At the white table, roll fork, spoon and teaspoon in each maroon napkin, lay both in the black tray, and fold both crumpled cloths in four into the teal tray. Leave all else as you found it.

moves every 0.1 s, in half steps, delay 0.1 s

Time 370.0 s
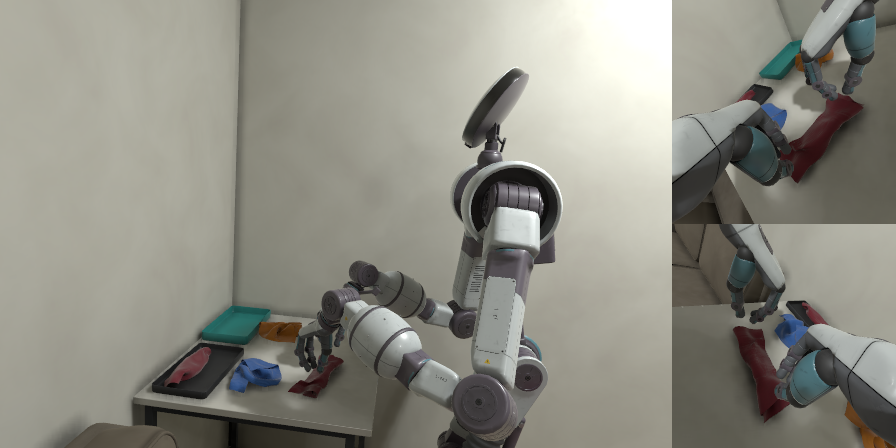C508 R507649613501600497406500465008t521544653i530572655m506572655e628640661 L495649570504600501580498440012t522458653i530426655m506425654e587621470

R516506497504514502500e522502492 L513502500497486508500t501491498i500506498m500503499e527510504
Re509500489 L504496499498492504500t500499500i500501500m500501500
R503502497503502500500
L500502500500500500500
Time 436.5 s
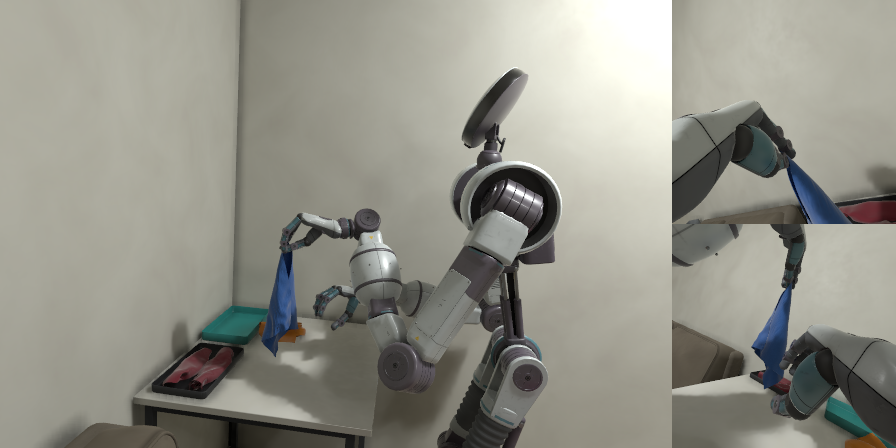C508 R501630618445569452428432484049t521523653i530593655m506593654e658635668 L467566589431571486570570514000t520446652i535438655m505441654e553626522

hold
hold
hold
hold
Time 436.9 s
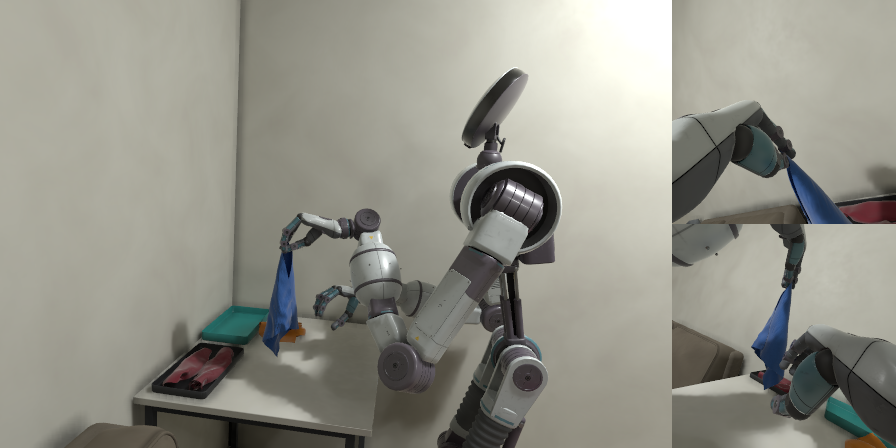C508 R501630618445569452428432484049t521523653i530593655m506593654e658635668 L467566589431571486570570514000t520446652i535438655m505441654e553626522

hold
hold
R506492495498504507500 L500494500500500503500
R511482488499508514500 L500484500
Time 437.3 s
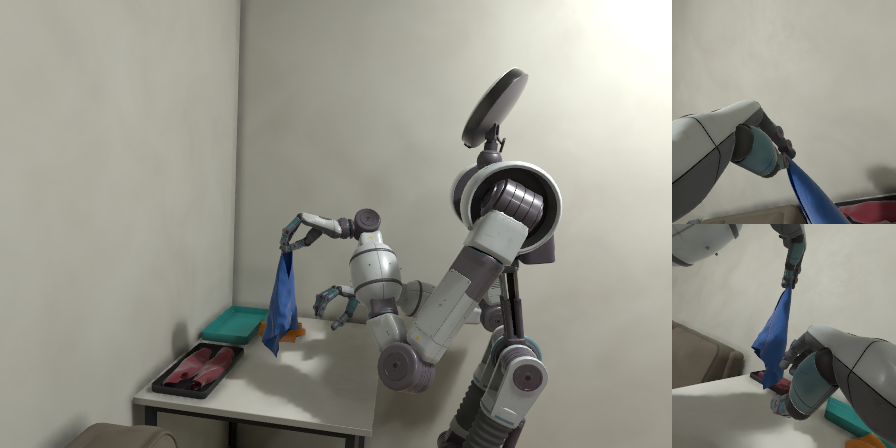C508 R501630618444567452429431485049t521523653i530593655m506593654e659634668 L467565589431571486569571514000t520446652i535438655m505441654e553626522

R517474480498514520500 L502476499
R516468476498518525500 L502470499500500503500
R515468474498518528500 L500470500
R510466475498518528500 L500470500500500503500e478488508
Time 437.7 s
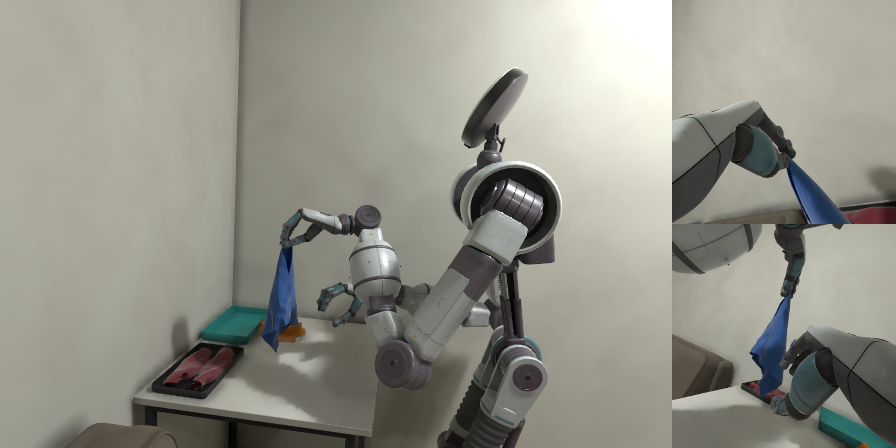C508 R504624614431558458439421492049t521523653i530593655m506593654e667634661 L467561589430569485568572514000t520446652i535438655m505441654e550625524

R509468477496518527500 L498470501500500503500
R506468474496518527500 L500470500498500504500
R504470473498518525500 L500470500
R504470473499518527500 L500468500500498503500
